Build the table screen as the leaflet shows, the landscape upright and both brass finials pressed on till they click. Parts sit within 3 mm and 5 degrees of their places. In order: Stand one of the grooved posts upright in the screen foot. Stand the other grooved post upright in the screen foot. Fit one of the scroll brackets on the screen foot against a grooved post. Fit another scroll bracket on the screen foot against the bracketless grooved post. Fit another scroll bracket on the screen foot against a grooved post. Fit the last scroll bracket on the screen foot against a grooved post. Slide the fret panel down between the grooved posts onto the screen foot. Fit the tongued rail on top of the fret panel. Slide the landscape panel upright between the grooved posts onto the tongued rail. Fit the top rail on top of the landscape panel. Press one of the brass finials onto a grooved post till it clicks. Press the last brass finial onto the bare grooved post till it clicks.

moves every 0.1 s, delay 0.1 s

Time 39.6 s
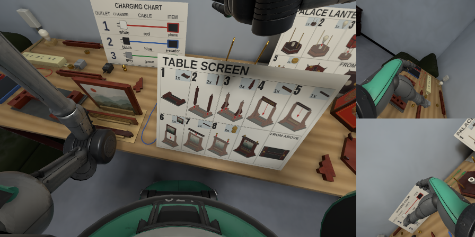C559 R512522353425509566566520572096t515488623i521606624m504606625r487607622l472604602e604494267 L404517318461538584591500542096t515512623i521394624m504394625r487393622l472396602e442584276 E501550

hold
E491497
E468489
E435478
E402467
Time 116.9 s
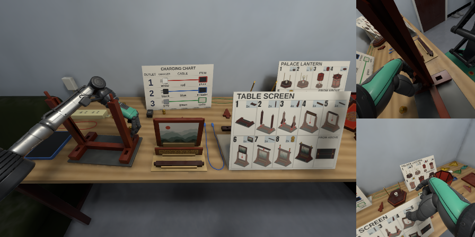C540 R635525335455577545571501571047t515504624i515588625m506544574r490540566l478539560e614559261 L449599344498597477400499502007t517467624i525446626m507446625r490457556l478458551e406563279 E500530

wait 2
Lt501481494m499507497
L500498499
L500497499500501500500
L500497500500504498500
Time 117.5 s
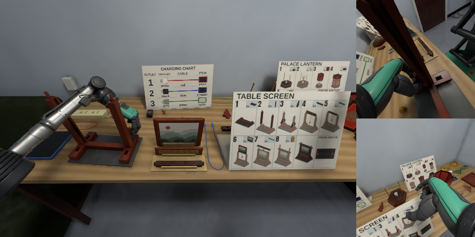C540 R635525335455577545571501571047t515504624i515588625m506544574r490540566l478539560e614559261 L449599344498597477400499502007t517467624i525446626m506445625r490457556l478458551e406562279 E500530

L501499500500505496500
L500502500
L499505500
L500506500
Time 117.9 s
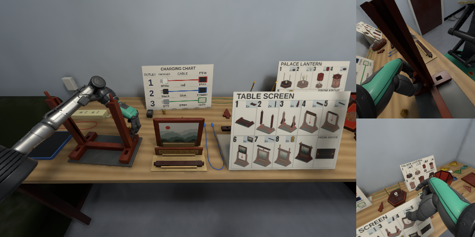C540 R635525335455577545571501571047t515504624i515588625m506544574r490540566l478539560e614559261 L449599344501597477400502507007t517467624i525446626m506445625r490457556l478458551e408563280 E500530

L500506499
L500505499
L500505500t500481493m499506497
L500505500
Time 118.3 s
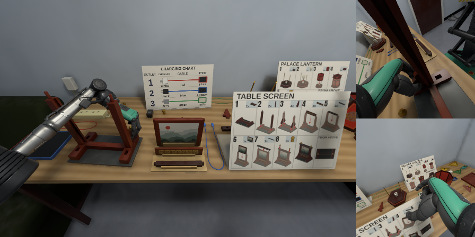C540 R635525335455577545571501571047t515504624i515588625m506544574r490540566l478539560e614559261 L449602344501597477400502507007t517467624i525446626m506445625r490457556l478458551e408563279 E500530

L500504500
L500503500
L500504500
hold
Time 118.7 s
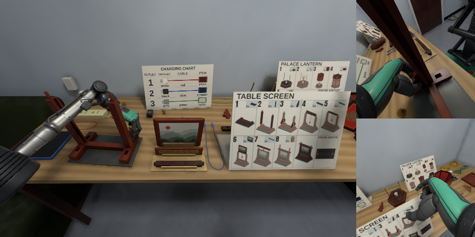C540 R635525335455577545571501571047t515504624i515588625m506544574r490540566l478539560e614559261 L449604344501597477400502507007t516467624i525446626m506445625r490457556l478458551e408564279 E500530

hold
hold
Rt500505500i500495500 Lt500491497i499505498m500503499
Lt500499500i500501500m500501500
Rt500505500 L500498500t500501500i500499500m500499500
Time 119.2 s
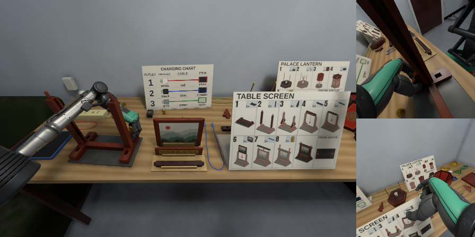C540 R635525335455577545571501571042t515508624i515585625m506544574r490540566l478539560e614559261 L449604344501597477400502507008t516468624i525445626m506445625r490457556l478458551e408564279 E500530

Rt500504500i500496500 L500495500t500501500i500498500m500498500
Rt500501500i500499500 L500488502t500501500i500497500m500497500
Rt500503500i500496500 L501479504t500502500i500497500m500497500
Rt500499500i500501500 L505466505499498500500t500508500i499488500m500490500r500501504l500501503
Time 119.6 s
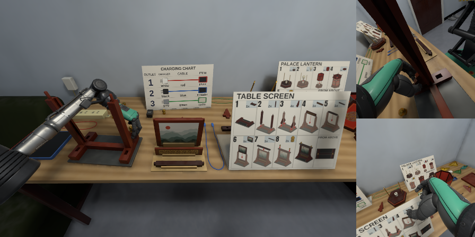C540 R635525335455577545571501571037t515511624i515582625m506544574r490540566l478539560e614559261 L449599345501597477400502507013t516470624i525442626m506442625r490457556l478458551e409562280 E500530

L510457507498496500500t500510500i499486499m500488500
Rt500499500 L522457507495492499500t499508500i499489499r500502507l501502506
L534462506492487498500t499502500
L539466505490484498500t499499500r499499503l500500503e513490509
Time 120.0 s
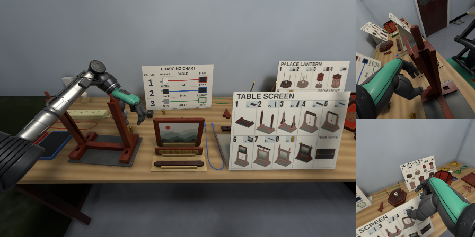C540 R635525335455577545571501571038t515510624i515583625m506544574r490540566l478539560e614559261 L458582347505595471400504494035t515479624i524429625m506430625r490459563l479461557e413556285 E500530

L540467504490484498500t500498500r500500502l500500502e513490509
L540468504491484497500r500500502l500500502e513491508
L541468504491484497500e514491508
L540468504491484497500
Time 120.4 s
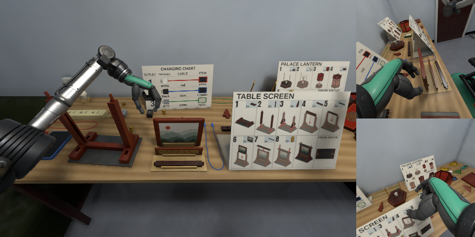C539 R635525335455577545571501571038t515510624i515583625m506544574r490540566l478539560e614559261 L476568349517590460405504470033t515477624i524429625m506430625r490459565l478461559e419552289 E500530

L540469504491484498500r500501501
L540467505491484498500
L540468504491484497500
L540468503491484497500
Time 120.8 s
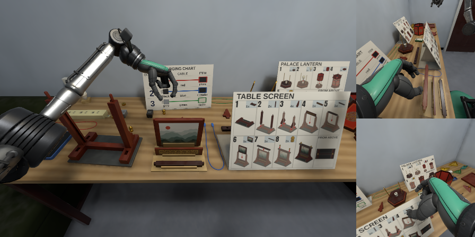C540 R635525335455577545571501571038t515510624i515583625m506544574r490540566l478539560e614559261 L494554351530583454415502448033t515477624i524429625m506430625r490460566l478461559e426548292 E500530

L539468503491484498500
L535472503492486498500
L530477503493488498500
L522483502495491499500
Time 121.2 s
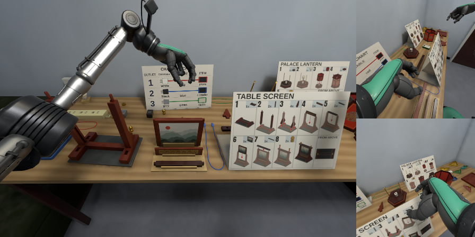C539 R635525335455577545571501571038t515510624i515583625m506544574r490540566l478539560e614559261 L510541352542577451427497432033t515477624i524429625m506430625r490460566l478461559e434542294 E500530

L514488501497494499500
L506494500499497499500
L502498500
hold
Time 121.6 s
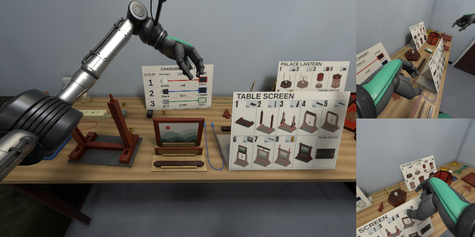C539 R635525335455577545571501571038t515510624i515583625m506544574r490540566l478539560e614559261 L514538352545575452431495428033t515477624i524429625m506430625r490460566l478461559e436541295 E500530

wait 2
B500496500
B500488500
B500480500
B500472500
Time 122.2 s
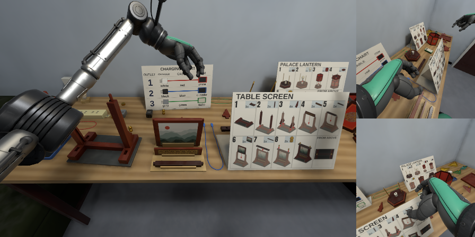C539 R635524335455577545571500571038t515510624i515583625m506544574r490540566l478539560e616559261 L514538353546575452431496428033t515477624i524429625m506430625r490460566l478461559e438541295 E500530

B500465500
B500458501
B501453501
B501448501
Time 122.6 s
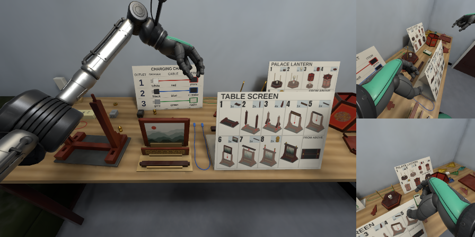C539 R635525335455577545571500571038t515510624i515583625m506544574r490540566l478539560e617559261 L514538352546575452431496428033t515477624i524429625m506430625r490460566l478461559e439541295 E500530

B500445500
B500442500
B501441500
B501442501
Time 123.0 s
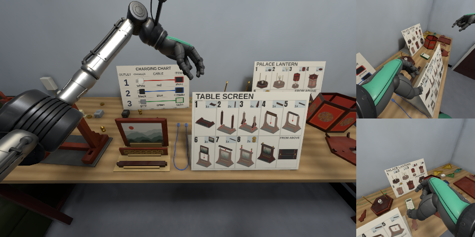C539 R635525335455577545571501571038t515510624i515583625m506544574r490540566l478539560e617559261 L514538352545575452431495428033t515477624i524429625m506430625r490460566l478461559e439541295 E500530

B500444501
B500446500
B500450500
B500455500
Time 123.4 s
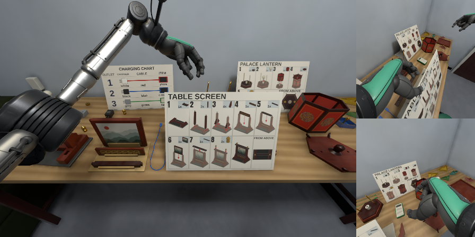C540 R635525335454577545571501571038t515510624i515583625m506544574r490540566l478539560e616559261 L514538352545575452431495428033t515477624i524429625m506430625r490460566l478461559e438541295 E500530

B500461500
B500468500
B500476501
B500484500
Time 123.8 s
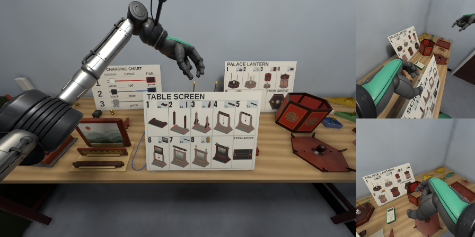C540 R635525335454577545571501571038t515510624i515583625m506544574r490540566l478539560e614559261 L514538352545575452431495428033t515477624i524429625m506430625r490460566l478461559e436541294 E500530

hold
hold
hold
hold
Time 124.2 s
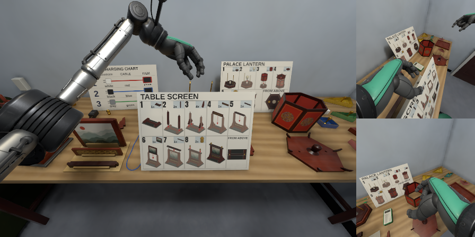C539 R635525335454577545571501571038t515510624i515583625m506544574r490540566l478539560e614559261 L514538352545575452431495428033t515477624i524429625m506430625r490460566l478461559e436541295 E500530

hold
hold
hold
hold
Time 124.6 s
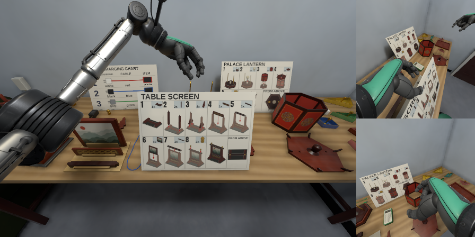C540 R635525335454577545571501571038t515510624i515583625m506544574r490540566l478539560e613559261 L514538352545575452431495428033t515477624i524429625m506430625r490460566l478461559e436541295 E500530

R497502500499497498500 L506494500498497500500
R495506502499493496500 L516487500496494499500
R493511503498488493500e505501491 L526480500494491499500
R491515503497485492500e507500488 L532475500493488498500
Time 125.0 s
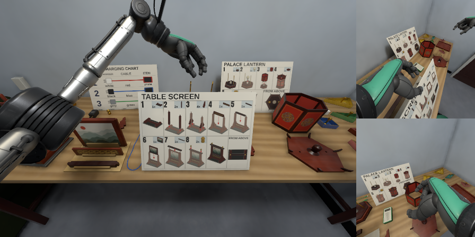C540 R634527335455579541565499576038t515510624i515583625m506544574r490540566l478539560e615560259 L519535353549573451435493424033t515477624i524429625m506430625r490460566l478461559e440538295 E500530

R491515503497483491500 L536472500492486498500
R490515503498483491500 L535473500492487498500
R489515504498483491500 L530476500493489499500
R488517504497483491500 L524481500495490499500
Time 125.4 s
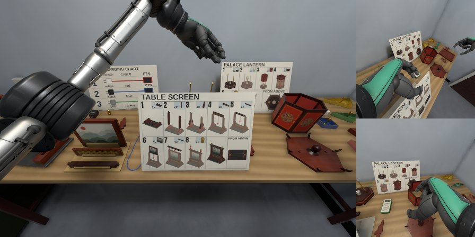C539 R630534336457586527544494590038t515510624i515583625m506544574r490540566l478539560e615561258 L534524353560566454450485415033t515477624i524429625m506430625r490460566l478461559e449530295 E500530

R488517504497483491500 L518486500496492499500
R488517504498483491500e503501496 L512490500497495499500e507490497
R487517503498483491500e505500492 L506494499e501493499
R487518503498483492500e503501495
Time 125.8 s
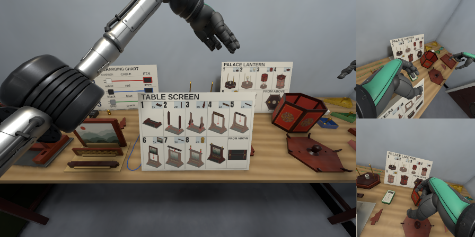C540 R624542337466593511516494599038t515510624i515583625m506544574r490540566l478539560e616560256 L541517353565562456459481411033t515477624i524429625m506430625r490460566l478461559e453525294 E500530

R486519504499483492500 L500499500
R486520504499483492500
R486521504499483492500
R485522504499482493500
